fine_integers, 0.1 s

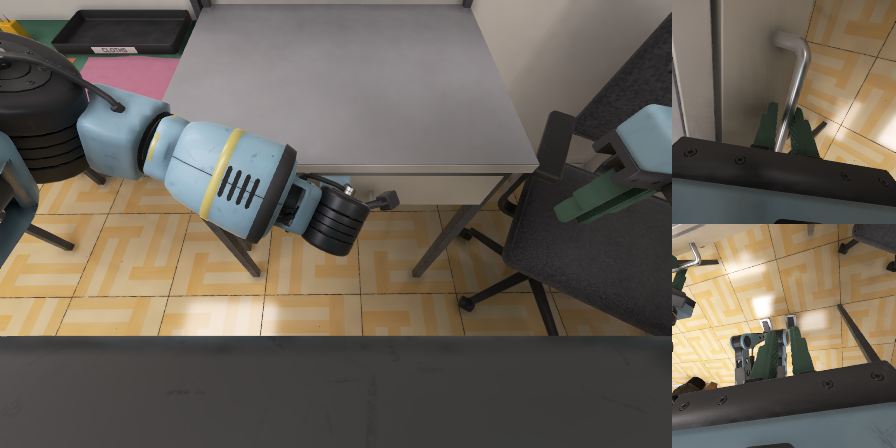R 383 -279 232, 0 17 -99, 0 -99 -17, 16. L 514 1 36, 61 0 -79, -79 0 -61, 17. Base. Head 0 62. Camera 220 0 506, 47 0 -88, 0 -100 0
38258,-27889,23213,-29722,46,-61,1567,51369,148,3631,-18415,18460,-6259,1654,0,0,0,2,10826

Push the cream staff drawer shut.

38299,-27875,23228,-29721,46,-60,1567,51866,149,3728,-18387,18447,-6285,1542,-11,1,0,-8,10820
